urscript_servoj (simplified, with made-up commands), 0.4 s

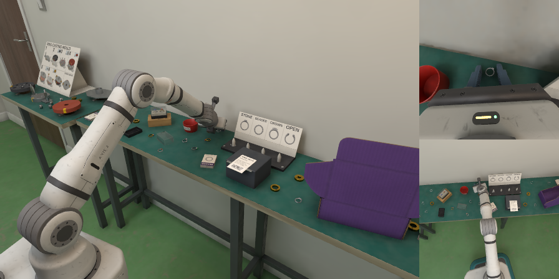R joints 8 48 81 -110 -12 -80, 852 -71 815, 74 9 -66, 12 -99 0, 34. Torso joints 353. Base. Camera -222 -592 1442, 77 41 -50, 45 -89 -3
servoj([0.1458, 0.8307, 1.4131, -1.9162, -0.2130, -1.3953])
rq_move(175)
set_torso([0.353])
set_base([0.000, 0.000, 0.0000])

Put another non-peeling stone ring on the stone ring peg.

servoj([0.1457, 0.8368, 1.4086, -1.9418, -0.2148, -1.3682])
rq_move(182)
